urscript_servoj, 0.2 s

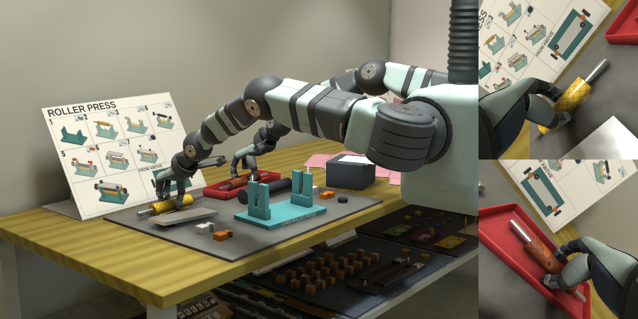R joints 105 2 23 50 17 -12 -18, 734 -138 33, 9 1 -100, 99 6 9, 39, tips 13 13 105, 19 65 106, 5 65 105, -8 34 52. L joints 104 1 24 49 20 -9 -18, 735 136 26, 11 1 -99, -99 3 -11, 24, tips 13 -21 104, 21 -57 105, 5 -58 105, -8 -34 53. Torso joints 670. Base. Camera -460 1219 493, 65 -73 -22, -75 -66 -2
servoj([1.8398, 0.0322, 0.4013, 0.8659, 0.3029, -0.2062, -0.3163]) # right
rq_move(131) # right
set_thumb([0.013, 0.013, 0.105]) # right
set_index([0.019, 0.065, 0.106]) # right
set_middle([0.005, 0.065, 0.105]) # right
set_ring([-0.008, 0.034, 0.052]) # right
servoj([1.8191, 0.0156, 0.4166, 0.8603, 0.3445, -0.1564, -0.3072]) # left
rq_move(179) # left
set_thumb([0.013, -0.021, 0.104]) # left
set_index([0.021, -0.057, 0.105]) # left
set_middle([0.005, -0.058, 0.105]) # left
set_ring([-0.008, -0.034, 0.053]) # left
set_torso([0.670])
set_base([0.000, 0.000, 0.0000])

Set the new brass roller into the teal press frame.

servoj([1.8401, 0.0323, 0.4013, 0.8668, 0.3031, -0.2060, -0.3162]) # right
rq_move(134) # right
set_thumb([0.013, 0.014, 0.105]) # right
set_index([0.020, 0.065, 0.106]) # right
set_ring([-0.008, 0.034, 0.055]) # right
servoj([1.8210, 0.0158, 0.4168, 0.8612, 0.3449, -0.1564, -0.3070]) # left
rq_move(226) # left
set_thumb([0.016, -0.045, 0.095]) # left
set_index([0.019, -0.045, 0.102]) # left
set_middle([0.004, -0.047, 0.100]) # left
set_ring([-0.008, -0.034, 0.051]) # left
set_base([0.000, 0.000, 0.0001])
